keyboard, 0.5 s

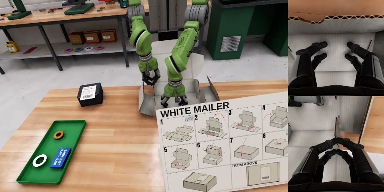R -4 499 728, 15 98 16, -99 14 3, 0, tips 18 -3 145, 18 7 146, -18 6 147, -18 -5 147. L 92 584 609, -1 100 7, -100 -1 2, 49, tips 19 35 146, 18 -30 145, -18 -34 146, -18 34 146. Base. Camera 601, -6 63 77, 99 10 0

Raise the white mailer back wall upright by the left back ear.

L> d42 r75 s5 j8 x44 thumb 0 -14 -3 index 0 21 -5 middle 0 20 -6 ring 0 -20 -5
